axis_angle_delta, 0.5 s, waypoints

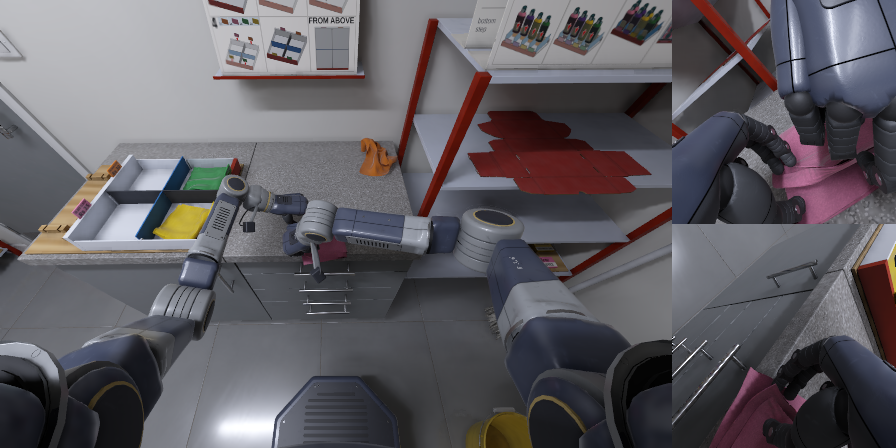R 486 78 35, 41 -29 -87, 3 95 -31, 26, tips 15 27 124, 24 67 125, 6 67 125, -10 40 66, -21 39 60. L 574 87 32, 5 -34 -94, -14 93 -35, 28, tips 15 -25 124, 24 -69 126, 6 -69 125, -10 -41 65, -21 -39 59. Base. Head 0 52. Camera 110 1 637, 61 0 -79, 0 -100 0

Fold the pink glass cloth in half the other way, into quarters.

right position: 0.0 0.9 4.8; gripper: 3.2; thumb: 0.0 -0.4 0.0; index: 0.0 0.3 0.0; middle: 0.0 0.4 0.0; ring: 0.0 0.0 0.0; little: 0.0 0.0 0.0
left position: -0.1 0.9 4.8; gripper: 3.2; thumb: 0.0 0.2 0.0; index: 0.0 -0.2 0.0; middle: 0.0 -0.2 0.0; ring: 0.0 0.1 0.1; little: 0.0 0.1 0.0
base: 0.0 0.0 0.0
